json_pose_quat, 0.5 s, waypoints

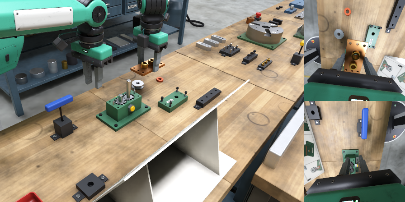R 550 54 162, 1 0 -100, -100 8 -1, 28. L 625 254 156, 0 0 -100, 97 -23 0, 58. Camera 985 -468 580, -34 74 -58, 88 46 7
{"right": {"position": [0.550, 0.054, 0.162], "rotation": [0.002, -0.677, 0.736, -0.004], "gripper": 0.028}, "left": {"position": [0.625, 0.254, 0.156], "rotation": [0.002, 0.786, 0.619, 0.000], "gripper": 0.058}}

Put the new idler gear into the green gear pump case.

{"right": {"position": [0.496, -0.035, 0.155], "rotation": [0.000, -0.622, 0.783, -0.003]}, "left": {"position": [0.599, 0.146, 0.153], "rotation": [0.002, 0.786, 0.619, -0.001], "gripper": 0.048}}
